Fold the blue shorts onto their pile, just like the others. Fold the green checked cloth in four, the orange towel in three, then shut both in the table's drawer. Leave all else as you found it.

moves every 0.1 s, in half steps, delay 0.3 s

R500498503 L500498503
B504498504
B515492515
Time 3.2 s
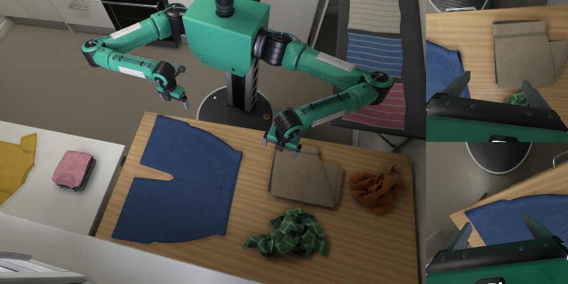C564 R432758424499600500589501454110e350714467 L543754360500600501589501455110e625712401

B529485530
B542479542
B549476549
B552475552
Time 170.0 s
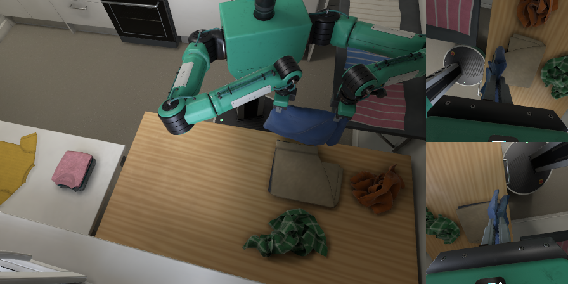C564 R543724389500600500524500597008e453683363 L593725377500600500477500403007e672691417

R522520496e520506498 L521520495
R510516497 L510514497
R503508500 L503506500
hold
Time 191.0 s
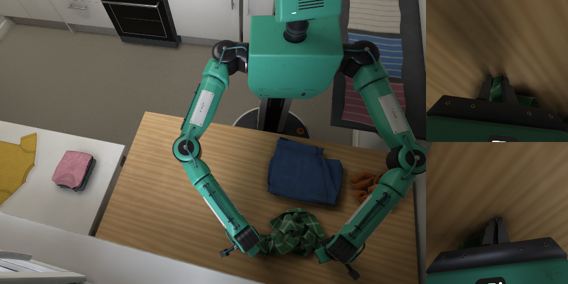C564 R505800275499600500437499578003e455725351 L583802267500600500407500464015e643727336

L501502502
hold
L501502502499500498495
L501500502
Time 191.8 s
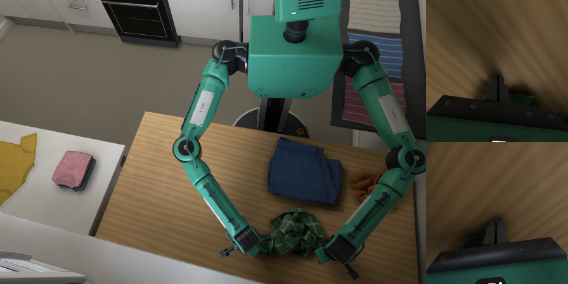C564 R505800275500600501437499578003e455725351 L582802267500600500407500464002e643727336

hold
R500502500
L501500502
hold
L501502502
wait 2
R501490504497504500500 L500490503500496500500
R500478507497508500500 L500478503500492500500
R499462513499512498500 L497460507500486500500
R497450517500516500500 L497450510501482502500
R494442519500522500500 L494444509501478502500
R495440521500524500500 L493440507500476500500
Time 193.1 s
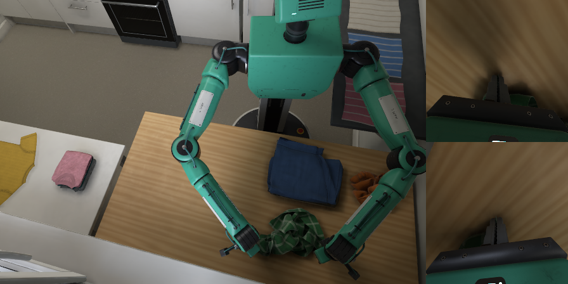C564 R505799275500600499440500580003e454725352 L582800267500600500408500461002e643726336

R492440520500526500500e480470507 L491438509500472500500
R494440522502528499500e484466504 L491440509500470500500
R491440521502532499500e481472508 L491440509500468500500e494470495
R492442523500532500500e481478508 L490440510500466500500e491468494
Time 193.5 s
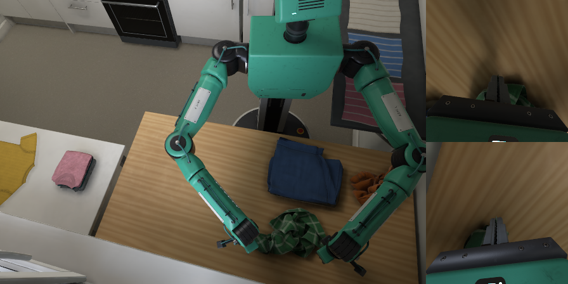C564 R504788279500600499452501588003e449720353 L581789268500600500415500448002e645721336

R489444523500532500500e481478511 L489440508500466500500
R489446523500534500500e483480510 L487446509500464500500
R487448519500534500500e484480509 L487446509500464500500
R488452521502532499500e484480509 L487452509500464500500
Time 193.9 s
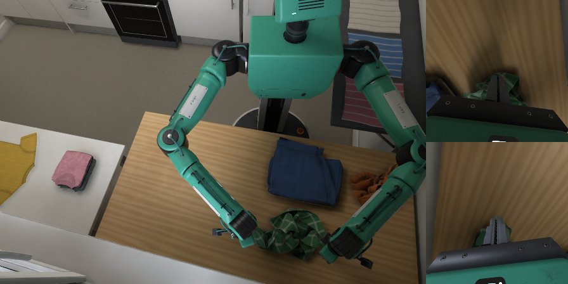C564 R503776283500600499472501596003e444713356 L579777270500600500429500430002e646715335

R486454522502532499500 L487452507500464500500
R485456521500534500500 L486456508500466500500
R488462518500530500500 L489462508500468500500
R489468515500526500500 L490466507500472500500
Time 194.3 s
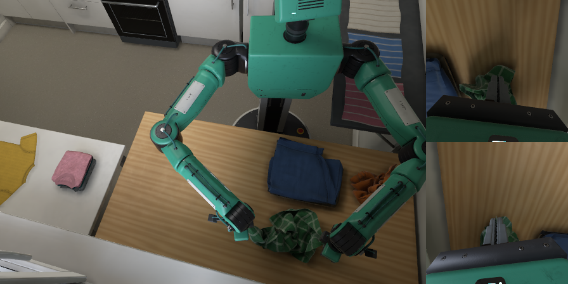C564 R500765287500600499495501600003e439708358 L576766271500600500449500414002e645710335

R494476512500520500500 L492476506500478500500
R494484509500514500500 L495484504500486500500
L498492504500492500500
R500496503
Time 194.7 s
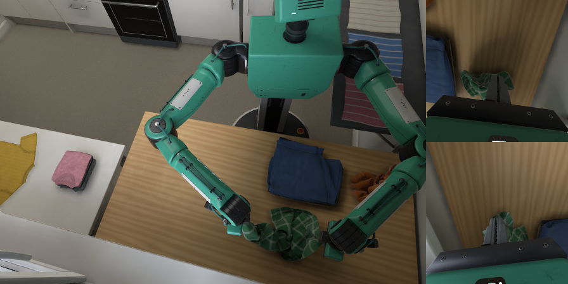C564 R497757290500600499517501599003e435705361 L574758272500600500471500404002e644707334

L501498502
hold
hold
hold
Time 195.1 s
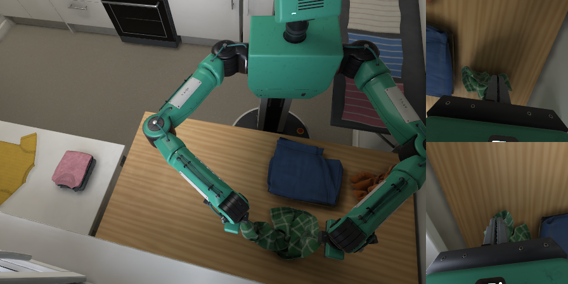C564 R496755291500600499523501597003e434704361 L573756273500600500477500403002e643706334

R500496503 L500496503
R500490503e503492498 L501490502e494490499
R501480502e505482496 L501480502e494482499
R501472502e505474496 L502472503e497476500
R502466503e505470496 L501466504e494470499
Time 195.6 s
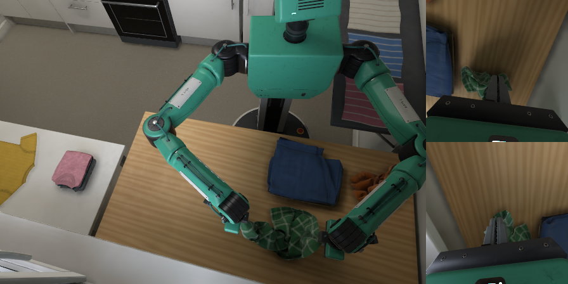C564 R496755291500600499523501597003e434704361 L573756272500600500477500403002e643706334

R500460503e505466496 L501460502e493464497
R500454503e505460496 L500454503e493460497
R501444502e505452496 L500444503e493454497
R501442502e505452496 L501442502e493452497
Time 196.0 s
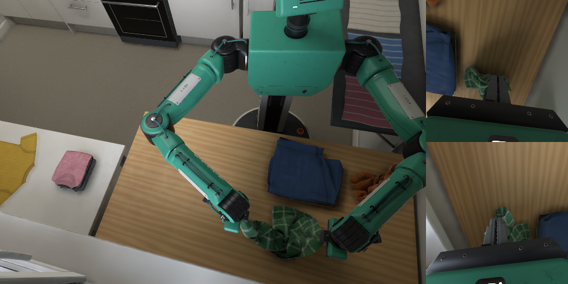C564 R497749291500600499523501597003e434698361 L573750272500600500477500403002e643700334

R501446502e505454496 L501446502e493452497
R500450503e505454496 L502450503e494454499
R501460502e505462496 L501460504e494462499
R501460502e505466496 L501460502e493466497
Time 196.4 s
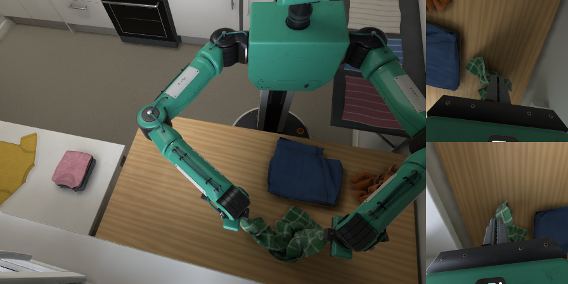C564 R496738291500600499523501597003e434689361 L573739272500600500477500403002e643690334

R502456503e505462496 L500458503e493462497
R501452504e503456498 L501452502e493456497
R501452504e505456496 L501452504e494456499
R500454503e505460496 L502454503e493460497
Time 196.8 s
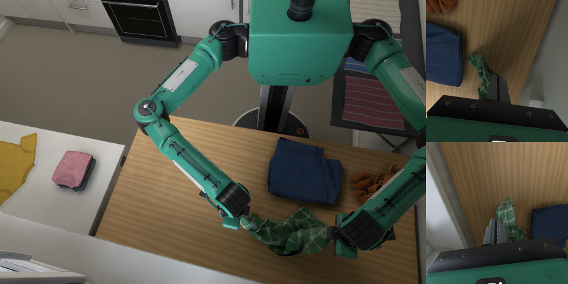C564 R496729291500600499523501597003e434680361 L573730272500600500477500403002e643681334

R501454502e506460495 L501454502e493460497
R501456502e505458496 L501456502e493458497
R501454502e505456496 L500454503e493456497
R500450503e505454496 L501452504e493456497
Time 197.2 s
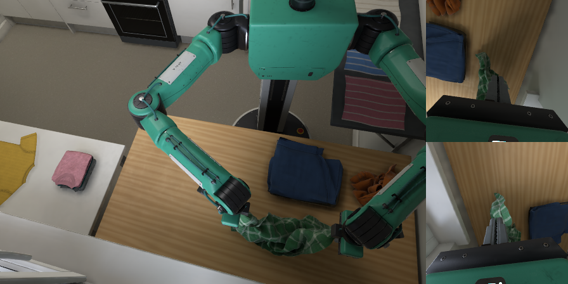C564 R496720291500600499523501597003e434670362 L573721272500600500477500403002e643672334

R500448503e505454496 L500448503e493454497
R502450503e505454496 L501448502e493454497
R502452503e506456495 L501450502e493454497
R501452502e505456496 L502452503e493456497
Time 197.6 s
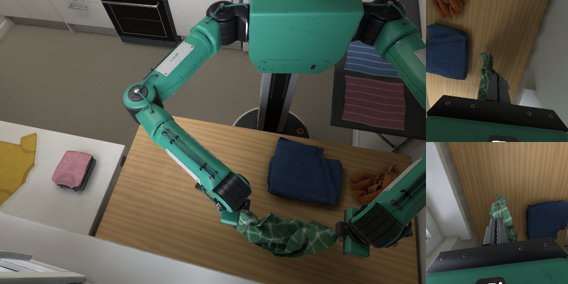C564 R496710291500600499523501597003e434661362 L573711272500600500477500403002e643662334

R501448502e505454496 L502450503e493456497
R500450503e505454496 L501450504e493456497
R501450504e505456496 L500450503e492454499
R501456504e505462496 L500456503e492460499
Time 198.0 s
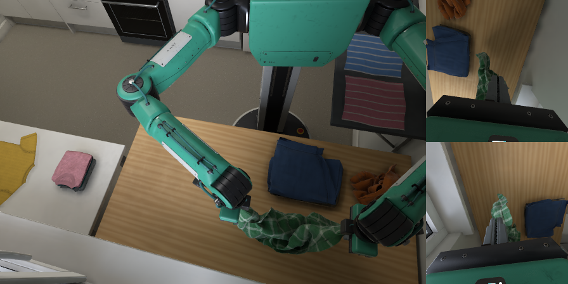C564 R496700291500600499523501597003e434651362 L573701272500600500477500403002e643652334

R501460502e506466495 L501462502e493466497
R501458502e506462495 L502458503e493462497
R501456502e505458496 L502454503e493458497
R502452503e505456496 L501452504e492456499
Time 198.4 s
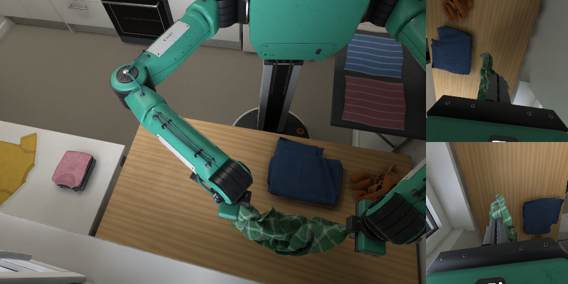C564 R496691291500600499523501597003e434641362 L573692272500600500477500403002e643643334

R501458504e505464496 L501460504e490462497
R501458504e505464496 L500458503e492466499
R500460503e505464496 L500460503e490466497
R501464502e506464495 L501464502e493466497
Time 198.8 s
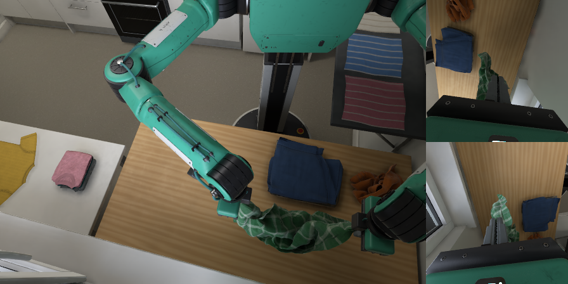C564 R496682291500600499523501597003e434632362 L573683272500600500477500403002e643634334

R501472502e506470495 L502472503e493468497
R502480503e506480495 L502480503e493478497
R501488504e503494498 L501488504
Re505498496 L500494503
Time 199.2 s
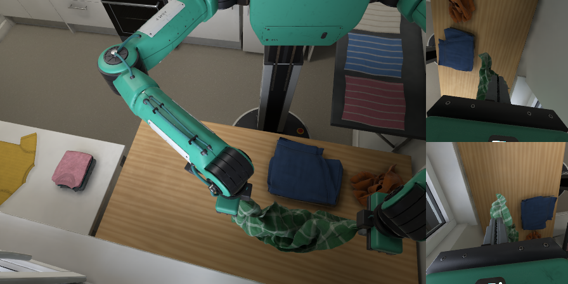C564 R496675291500600499523501597003e434624362 L573676272500600500477500403002e643626334

hold
hold
hold
hold
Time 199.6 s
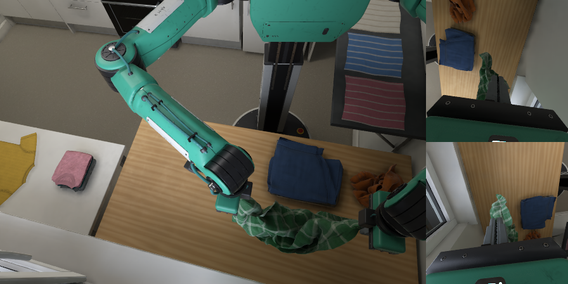C564 R496673291500600499523501597003e434621362 L573674272500600500477500403002e643623334

hold
hold
hold
hold
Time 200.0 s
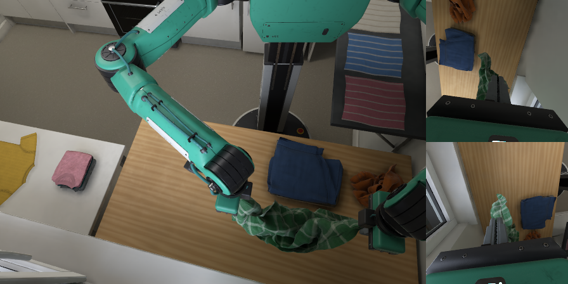C564 R496673291500600499523501597003e434621362 L573674272500600500477500403002e643623334

hold
hold
hold
hold
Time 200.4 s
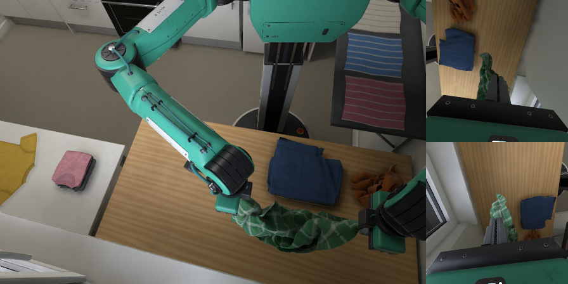C564 R496673291500600499523501597003e434621362 L573674272500600500477500403002e643623334

hold
hold
hold
hold
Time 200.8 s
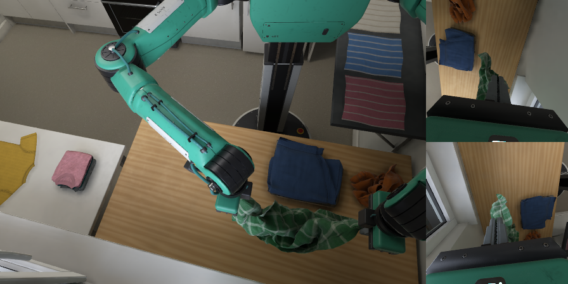C564 R496673291500600499523501597003e434621362 L573674272500600500477500403002e643623334

hold
hold
hold
B499498500
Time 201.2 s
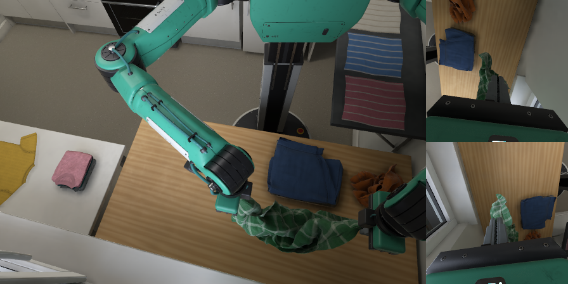C564 R496673291500600499523501597003e434621362 L573674272500600500477500403002e643623334

B496492498
B492483496
B487473493
B483464491
B479456489
B475449488
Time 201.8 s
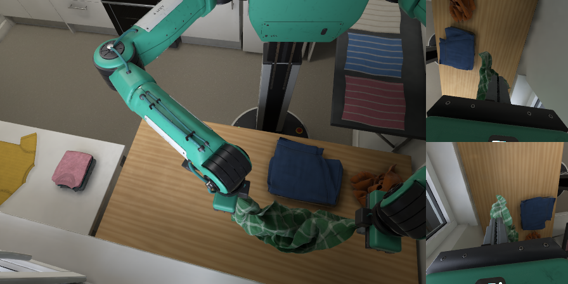C564 R494673293499600499523501597003e430621364 L570674273500600501477501403002e640623335

B472443486
B471440485
B470438485
B469437485
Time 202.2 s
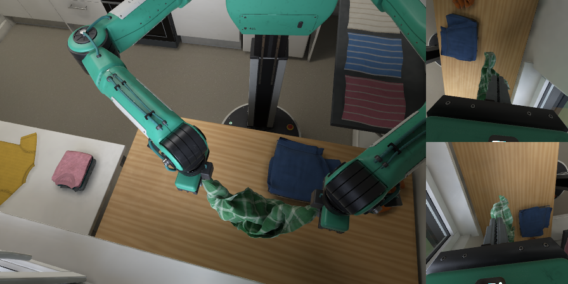C564 R471673306500600499526501596003e411621379 L547674284500600500474500404002e619623343

B469438484
B471440485
B473444486
B476450488
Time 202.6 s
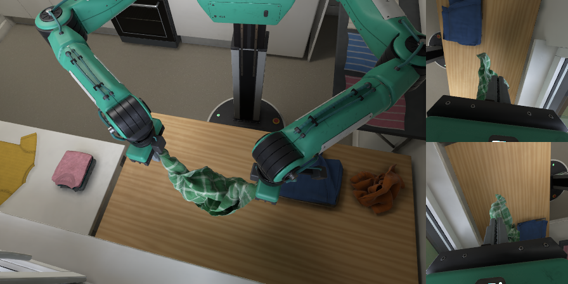C564 R440673325500600499531501595003e384621400 L515674300500600500470500405002e590623356

B479457489
B483465491
B487474493
B492484496
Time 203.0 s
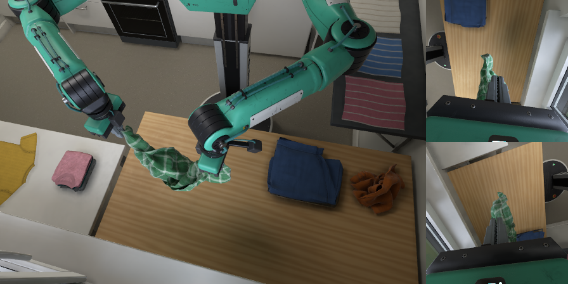C564 R412673344500600499534501594003e359621421 L486674316501600500466500406002e563623368

B497493498
hold
L506500498501500502500
hold
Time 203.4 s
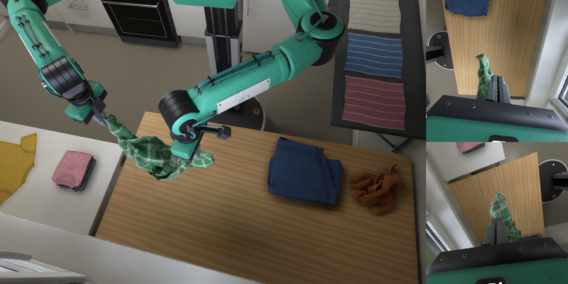C564 R399673354500600499536501593003e348621431 L472674324501600500464500407002e551623375

hold
hold
hold
hold
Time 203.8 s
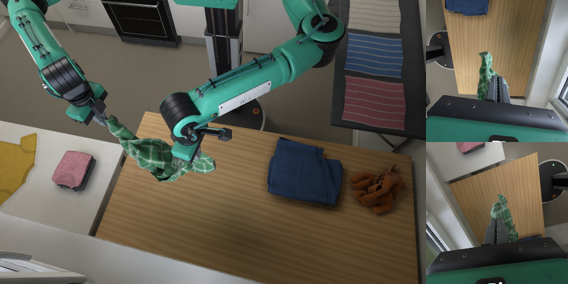C564 R400673353499600499536501593003e347621432 L473674323500600501464501407002e550623375

hold
hold
hold
hold
